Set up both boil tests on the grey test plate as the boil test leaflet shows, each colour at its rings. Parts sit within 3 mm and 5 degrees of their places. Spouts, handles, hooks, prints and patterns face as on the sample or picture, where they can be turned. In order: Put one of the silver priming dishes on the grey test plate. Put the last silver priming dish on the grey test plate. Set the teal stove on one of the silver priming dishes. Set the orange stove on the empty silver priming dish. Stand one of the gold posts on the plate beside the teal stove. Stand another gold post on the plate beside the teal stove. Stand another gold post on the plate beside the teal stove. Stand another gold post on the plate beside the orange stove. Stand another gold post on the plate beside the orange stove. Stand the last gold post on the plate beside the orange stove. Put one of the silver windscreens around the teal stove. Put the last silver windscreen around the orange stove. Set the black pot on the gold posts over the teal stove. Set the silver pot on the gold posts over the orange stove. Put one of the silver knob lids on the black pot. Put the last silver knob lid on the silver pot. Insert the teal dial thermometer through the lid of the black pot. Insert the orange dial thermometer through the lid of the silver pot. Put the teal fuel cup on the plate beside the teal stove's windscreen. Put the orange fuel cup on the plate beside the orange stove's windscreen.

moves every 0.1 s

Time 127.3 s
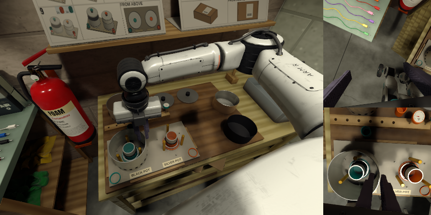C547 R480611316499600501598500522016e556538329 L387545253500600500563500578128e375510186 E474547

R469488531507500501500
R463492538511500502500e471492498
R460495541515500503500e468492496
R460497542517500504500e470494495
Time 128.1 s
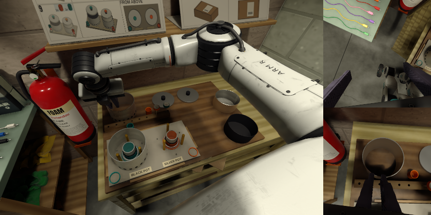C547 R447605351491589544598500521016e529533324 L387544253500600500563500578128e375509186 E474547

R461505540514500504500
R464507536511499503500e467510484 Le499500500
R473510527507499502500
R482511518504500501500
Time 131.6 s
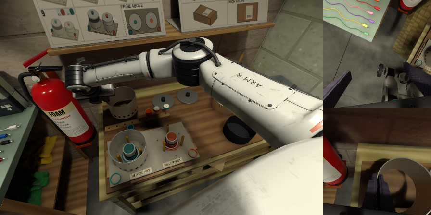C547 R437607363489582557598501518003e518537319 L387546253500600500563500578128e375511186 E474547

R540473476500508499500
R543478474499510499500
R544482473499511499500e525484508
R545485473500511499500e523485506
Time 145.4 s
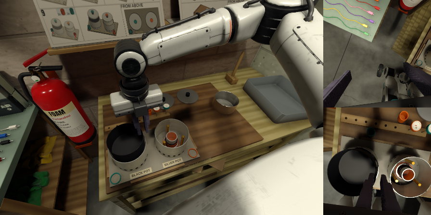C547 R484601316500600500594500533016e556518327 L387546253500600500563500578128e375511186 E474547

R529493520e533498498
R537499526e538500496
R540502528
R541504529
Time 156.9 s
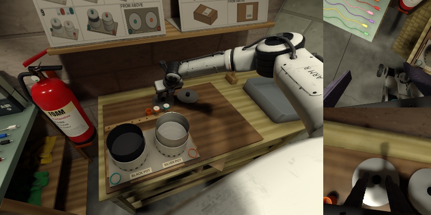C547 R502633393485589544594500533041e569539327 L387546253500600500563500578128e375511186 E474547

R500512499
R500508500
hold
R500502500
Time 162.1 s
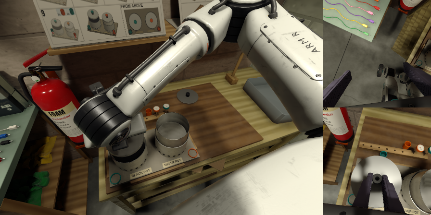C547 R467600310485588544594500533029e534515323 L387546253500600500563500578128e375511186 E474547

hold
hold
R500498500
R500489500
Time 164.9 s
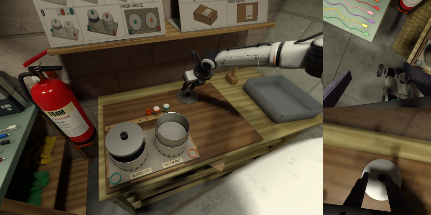C547 R536625400484588544594500533042e593534319 L387546253500600500563500578128e375511186 E474547

R513515516e492505505
R506508508
hold
hold
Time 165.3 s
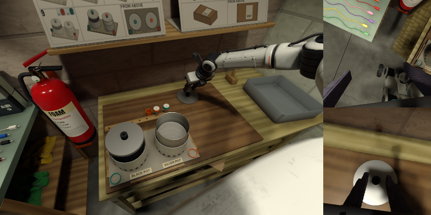C547 R539628403484588544594500533042e591536320 L387546253500600500563500578128e375511186 E474547

R500499500
hold
R500504500
R500510500
R499515499
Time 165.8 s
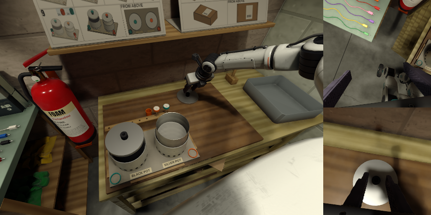C547 R539630403485588544594500533042e590537320 L387546253500600500563500578128e375511186 E474547

R499516499
R500513500
R500510500
R500506500
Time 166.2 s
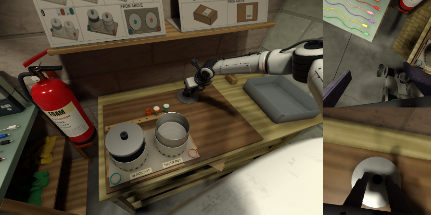C547 R538635403485588544594500533042e589539321 L387546253500600500563500578128e375511186 E474547

R501503500
hold
hold
R500500500500500500476
hold
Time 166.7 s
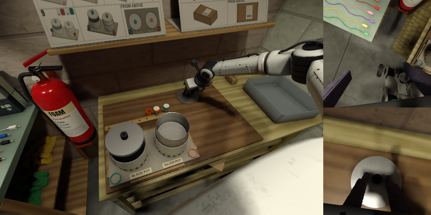C547 R539636403485588544594500533042e589540321 L387546253500600500563500578128e375511186 E474547

hold
hold
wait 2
R500496500
R500489500
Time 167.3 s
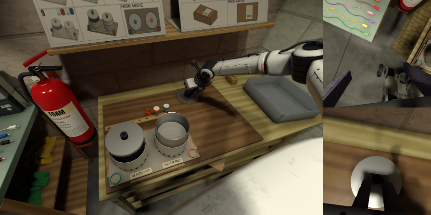C547 R539636403485588544594500533023e589539321 L387546253500600500563500578128e375511186 E474547

R498480496500501500500
R496472488
R492467479500503500500e514482492
R489467470499506500500e514481491
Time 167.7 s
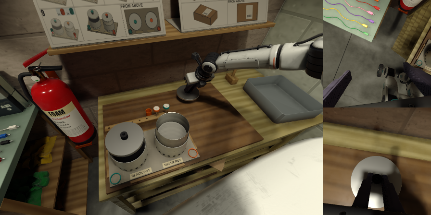C547 R537624398486588545595500531023e594534318 L387546253500600500563500578128e375511186 E474547

R487468465499509500500
R486470462499511500500
R486472461500513500500
R486474460500515500500
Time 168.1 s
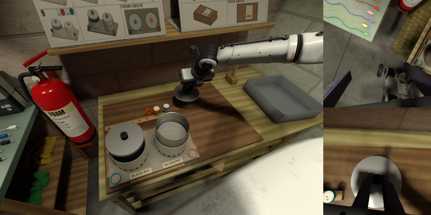C547 R531610382493588547599500515023e598528315 L387546253500600500563500578128e375511186 E474547

R486476459499516500500
R485477458499517500500e487485506
R484478457499517500500e481481508
R485479455499517500500
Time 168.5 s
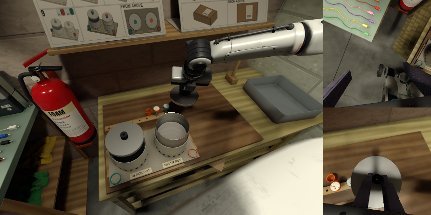C547 R524600363504588547599501490023e593522317 L387546253500600500563500578128e375511186 E474547

R485481455499516499500
R484482454499515499500
R483485453499514500500
R482489453499512500500
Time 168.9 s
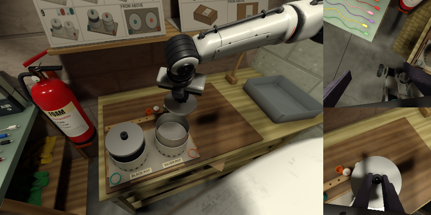C547 R517591343515588545595501467023e580515322 L387546253500600500563500578128e375511186 E474547

R483495454499510500500e460486506
R484503458499507500500
R488510468499504500500
R493516481
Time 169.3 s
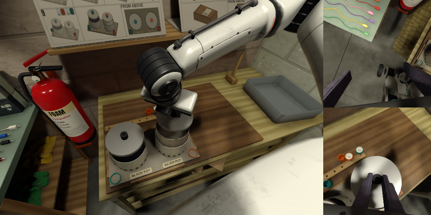C547 R511592326520588543590500457023e564512324 L387546253500600500563500578128e375511186 E474547

R497515492
hold
hold
R500500500
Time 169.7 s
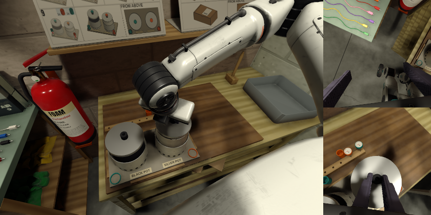C547 R510595324520588542590500457023e562514325 L387546253500600500563500578128e375511186 E474547

hold
R500503500
R500507500
R500508500
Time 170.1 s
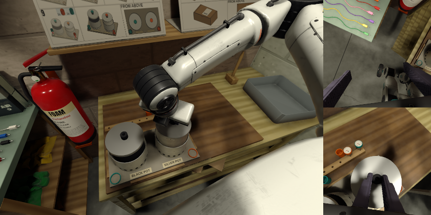C547 R510598324520588542590500457023e561515325 L387546253500600500563500578128e375511186 E474547

R500506500
R500506500
R500506500
R500505500
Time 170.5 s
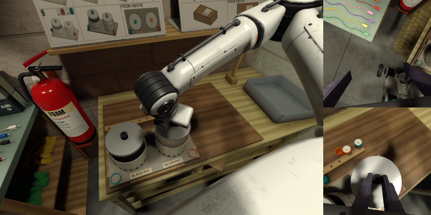C547 R510600324520588542590500457023e561516326 L387546253500600500563500578128e375511186 E474547

hold
hold
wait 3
R500501499499501500519
hold
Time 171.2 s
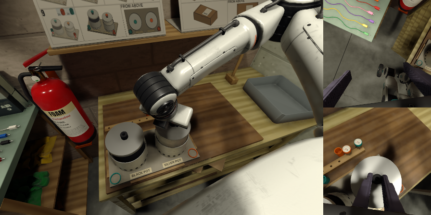C547 R510600324521588542590500456023e560516326 L387546253500600500563500578128e375511186 E474547

hold
hold
R500498500
R500489500
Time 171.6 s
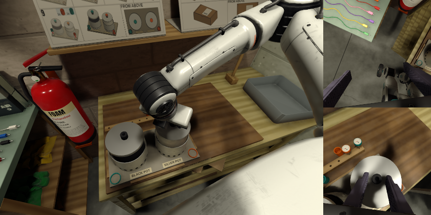C547 R510600323521589542590500456042e560517326 L387546253500600500563500578128e375511186 E474547

R500480502
R499480512500500501500
R497485524498501501500e515494497
R496494536495502502500e518500498
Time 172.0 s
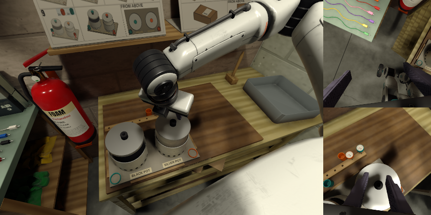C547 R509592329520589540590500456042e565513325 L387546253500600500563500578128e375511186 E474547

R496502544494503503500e516507500
R495509545492504505500e512511501
R495514544491504506500
R495520542491504506500
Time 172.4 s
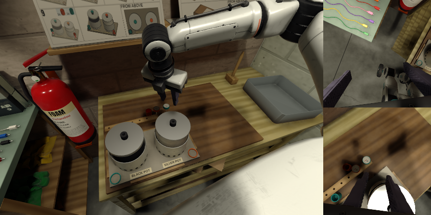C547 R507595348516595528587500451042e570518325 L387546253500600500563500578128e375511186 E474547

R495525539491504505500
R496531532493504505500
R496534524495503504500
R497531514
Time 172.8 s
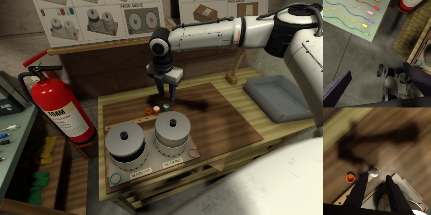C547 R506608363511598515584499445042e568527327 L387546253500600500563500578128e375511186 E474547

R498524506500500501500
R499514502500500501500
hold
hold
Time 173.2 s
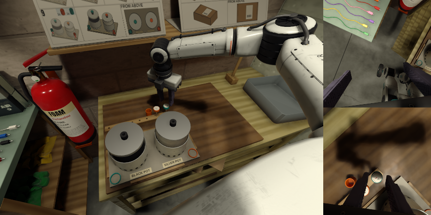C547 R505615364509599514584500445042e567530328 L387546253500600500563500578128e375511186 E474547

hold
hold
R500507499e499499500
R500514498
R500517499
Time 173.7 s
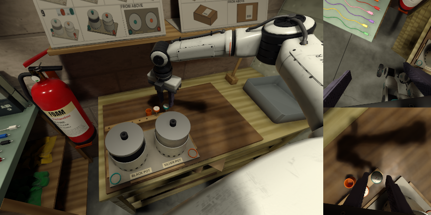C547 R505618364509599514584500445042e566531328 L387546253500600500563500578128e375511186 E474547

R500517500
R500514500
R500509500
R500504500
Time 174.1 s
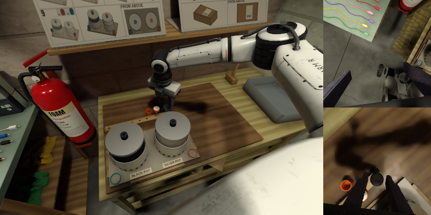C547 R505624364509599514584500445042e565534328 L387546253500600500563500578128e375511186 E474547

hold
hold
R500500500500500500483
hold
hold
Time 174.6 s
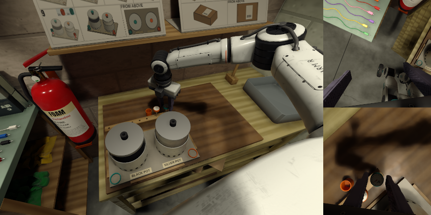C547 R505624364509599514584500445036e565534328 L387546253500600500563500578128e375511186 E474547

hold
hold
hold
R500498500
R500485500
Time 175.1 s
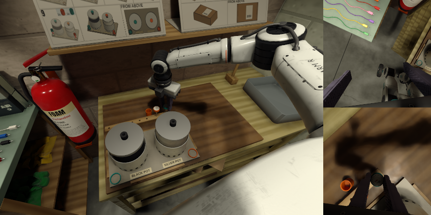C547 R505623364510599514584500445030e565534328 L387546253500600500563500578128e375511186 E474547

R499470499
R496464494e502480498
R492465486
R485466478
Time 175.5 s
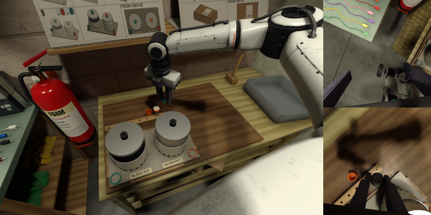C547 R502608360509598515584500445030e567527327 L387546253500600500563500578128e375511186 E474547

R479467471
R477470467
R476472466
R476473465
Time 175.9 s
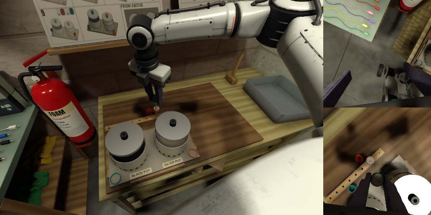C547 R492594345509598515584500445030e561520327 L387546253500600500563500578128e375511186 E474547

R475475464e479481496
R474477463e476482495
R474478462
R474479462500499500500
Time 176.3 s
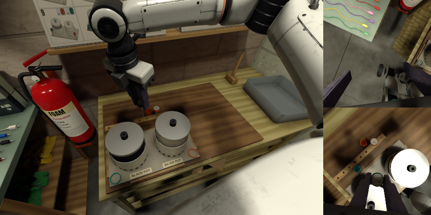C547 R481584328510598515584500445030e550513325 L387546253500600500563500578128e375511186 E474547

R474481462
R475484464
R477488467
R483495475
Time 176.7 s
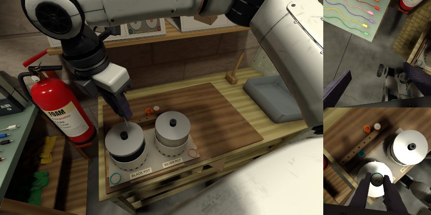C547 R470577313510598515584500446030e538508321 L387546253500600500563500578128e375511186 E474547

R489502484e487496495
R494503492
hold
hold
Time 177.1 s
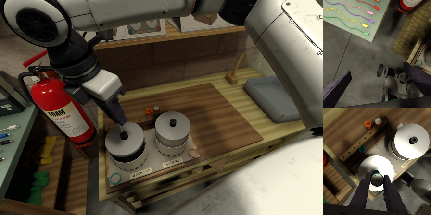C547 R468578310509598515584500446030e534507320 L387546253500600500563500578128e375511186 E474547

hold
R499504500501501499500
R499508499502501498500
R499509499502500499500
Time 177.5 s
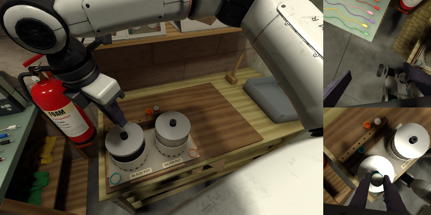C547 R468581310511598516584500445030e532508319 L387546253500600500563500578128e375511186 E474547

R500508500501500500500
R500510500
R500516500
R500525500
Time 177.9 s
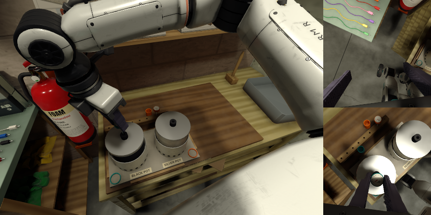C547 R468587310511598517584500445030e531510320 L387546253500600500563500578128e375511186 E474547

R500532499
R500529499
R500521500
R500513500
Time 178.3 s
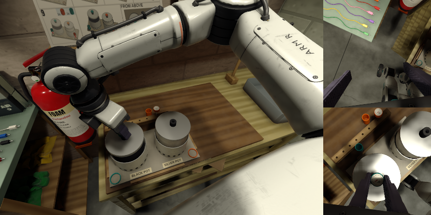C547 R468598310511598517584500445030e530516321 L387546253500600500563500578128e375511186 E474547

R500508500
hold
hold
hold
R500500500
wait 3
R500500500500500500513
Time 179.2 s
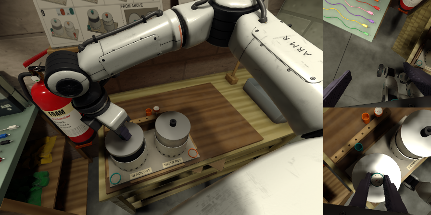C547 R468599310511598517584500445030e530517322 L387546253500600500563500578128e375511186 E474547

hold
hold
hold
R500496500
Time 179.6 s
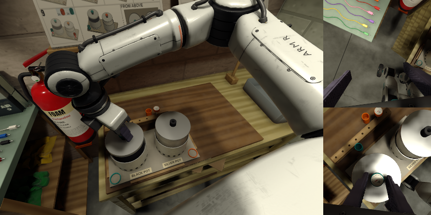C547 R468599310511598517584500445043e530517322 L387546253500600500563500578128e375511186 E474547

R500486500
R502480504500499500500
R508485516500498500500
R514495527500495500500
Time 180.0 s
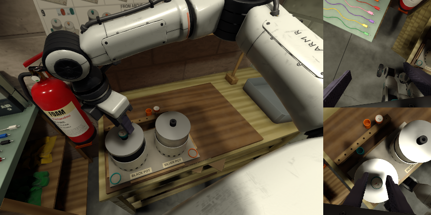C547 R470592314510598517585500447043e533514322 L387546253500600500563500578128e375511186 E474547

R518504535500490500500
R519509537499485500500
R517511534499483500500
R515512531500483500500e525507505
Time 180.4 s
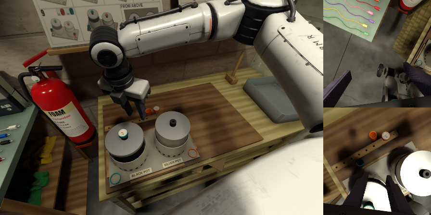C547 R478596330506598518595500468043e546518326 L387546253500600500563500578128e375511186 E474547

R514512529500483500500e523505503
R513511527500483500500
R513512526500483500500
R513513527500483500500
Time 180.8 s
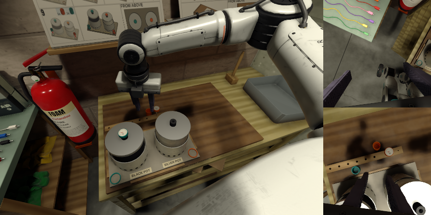C547 R484601342501598518600500494043e556521327 L387546253500600500563500578128e375511186 E474547

R514515529499483500500
R515517531499484500500
R516520532500486500500
R515521528500489500500
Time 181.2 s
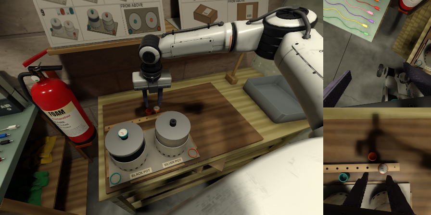C547 R491610355497599517599500516043e564527328 L387546253500600500563500578128e375511186 E474547

R511519521500494500500
R507514513501498500500
R503507505
Re499497500
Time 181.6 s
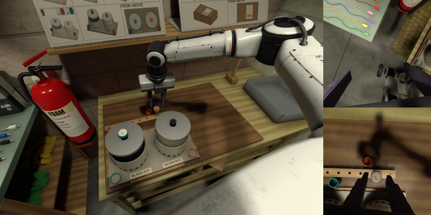C547 R493615360496598517598500520043e566531328 L387546253500600500563500578128e375511186 E474547

hold
hold
R499507499
R499514500
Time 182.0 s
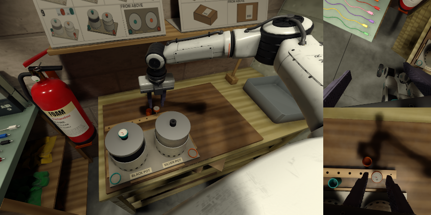C547 R493617360496598517598500520043e565531328 L387546253500600500563500578128e375511186 E474547

R499518500
R499517500
R500514500
R500509500500499500500
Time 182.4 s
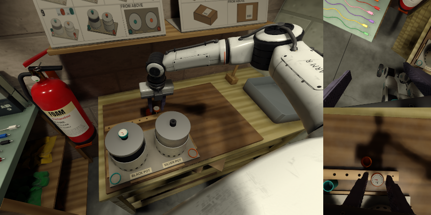C547 R493624360497598517598500520043e564535328 L387546253500600500563500578128e375511186 E474547

R500504500
R500501500500500500500
hold
R500500500500500500482
hold
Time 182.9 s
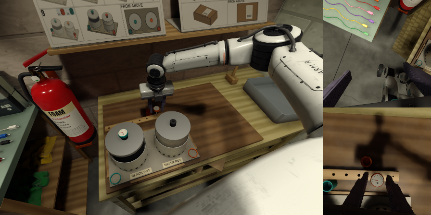C547 R493624360496598517598500520043e564535328 L387546253500600500563500578128e375511186 E474547

hold
hold
hold
hold
R500491500
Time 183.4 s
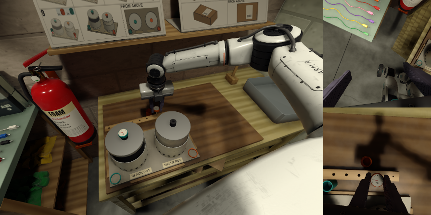C547 R493624360497598517598500521030e564535328 L387546253500600500563500578128e375511186 E474547

R500477500
R500466499e505481498
R501464497
R504462493
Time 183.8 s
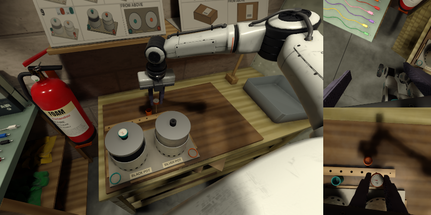C547 R493609359496598517598500521030e566528327 L387546253500600500563500578128e375511186 E474547

R506459489
R508458483
R511460477
R513464472e517481492
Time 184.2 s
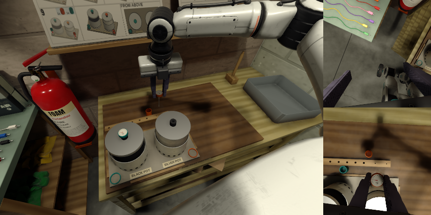C547 R497591350496598518598500521030e573521325 L387546253500600500563500578128e375511186 E474547

R514468469e518481491
R516472467
R517476464
R517481463
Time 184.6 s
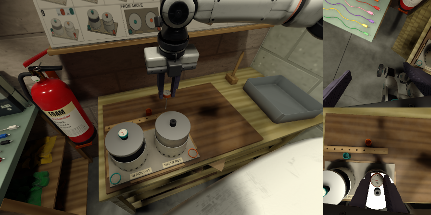C547 R504579335496598518598500521030e581515321 L387546253500600500563500578128e375511186 E474547

R516487464
R513496471
R509504480
R505506489499499500500
